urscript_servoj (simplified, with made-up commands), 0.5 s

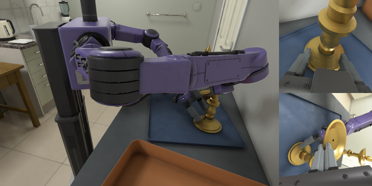R joints 133 75 44 100 -5 -92 32, 457 -280 1068, -10 74 -67, -9 67 74, 5. L joints 83 -1 68 77 32 26 -127, 526 -227 889, 42 -70 -58, -85 -52 1, 72. Torso joints 769. Base. Camera 158 -784 1351, 11 86 -50, 99 -13 1
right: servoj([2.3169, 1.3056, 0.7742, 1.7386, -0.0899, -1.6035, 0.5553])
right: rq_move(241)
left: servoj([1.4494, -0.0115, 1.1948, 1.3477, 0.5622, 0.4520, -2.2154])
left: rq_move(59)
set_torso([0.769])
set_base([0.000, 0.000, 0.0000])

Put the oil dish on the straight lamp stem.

right: servoj([2.1847, 1.1409, 0.8507, 1.4318, 0.0361, -1.5603, 0.5312])
right: rq_move(254)
left: servoj([1.4420, -0.0222, 1.1896, 1.3317, 0.5575, 0.4546, -2.2169])
left: rq_move(60)
set_torso([0.770])
set_base([0.000, 0.000, 0.0004])
